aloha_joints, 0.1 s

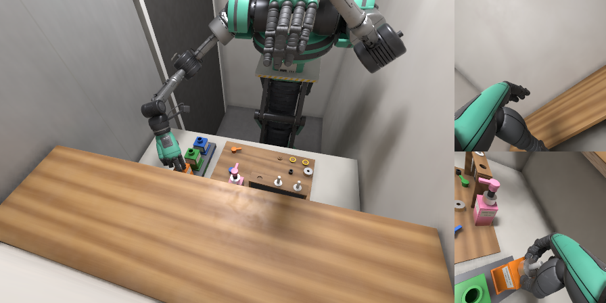R joints 40 45 -26 76 70 -69 -33, 571 -319 166, -1 -1 -100, 77 63 -1, 29, tips 14 26 124, 23 70 125, 6 71 125, -10 40 63, -21 39 58. L joints 96 8 -48 83 25 -96 46, 583 2 624, 49 0 -87, -87 0 -49, 96, tips 15 12 123, 21 -106 124, 4 -106 125, -13 -107 122, -28 -104 102. Torso joints 354. Base. Camera 980 46 855, -57 -23 -78, -28 96 -8
[1.675, 0.148, -0.834, 1.455, 0.445, -1.683, 0.799, 1.00, 0.015, 0.012, 0.123, 0.021, -0.106, 0.124, 0.004, -0.106, 0.125, -0.013, -0.107, 0.122, -0.028, -0.104, 0.102, 0.697, 0.777, -0.448, 1.330, 1.225, -1.204, -0.583, 0.31, 0.014, 0.026, 0.124, 0.023, 0.070, 0.125, 0.006, 0.071, 0.125, -0.010, 0.040, 0.063, -0.021, 0.039, 0.058, 0.354, 0.000, 0.000, 0.000]

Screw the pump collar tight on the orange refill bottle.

[1.674, 0.148, -0.834, 1.450, 0.445, -1.679, 0.797, 1.00, 0.015, 0.012, 0.123, 0.021, -0.106, 0.124, 0.004, -0.106, 0.125, -0.013, -0.107, 0.122, -0.028, -0.104, 0.102, 0.594, 0.807, -0.451, 1.533, 0.874, -1.126, 0.087, 0.15, 0.016, 0.037, 0.121, 0.023, 0.064, 0.124, 0.006, 0.063, 0.123, -0.010, 0.040, 0.060, -0.020, 0.040, 0.055, 0.354, 0.000, 0.000, 0.000]
